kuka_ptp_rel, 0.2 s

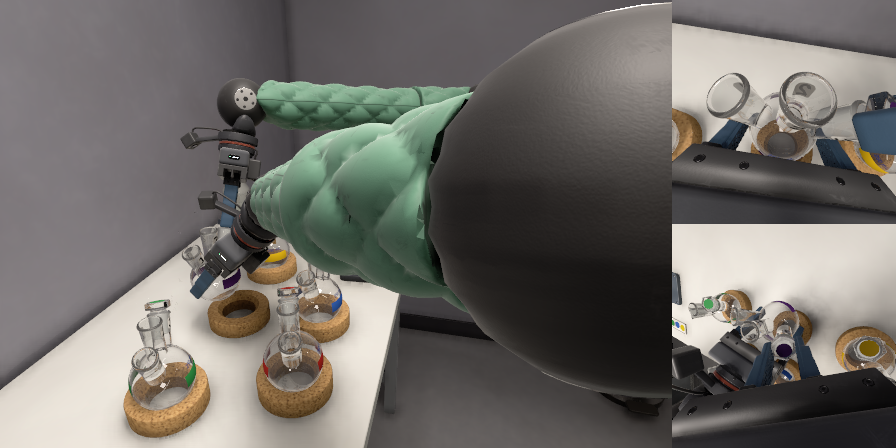R joints 80 22 -72 59 93 -80 8, 1033 -69 178, 5 42 -91, 45 -82 -36, 29. L joints 93 18 -111 76 56 -49 -110, 1038 -16 93, 65 -8 -75, -13 -99 -1, 84. Torso joints 659. Camera 664 521 463, 25 -88 -41, -96 -26 -3

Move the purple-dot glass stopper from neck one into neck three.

R: PTP_REL {A1 0.07, A2 -0.24, A3 -0.03, A4 -0.43, A5 0.14, A6 -0.35, A7 -0.41}
R: GRIP(43.1)
L: GRIP(66.4)
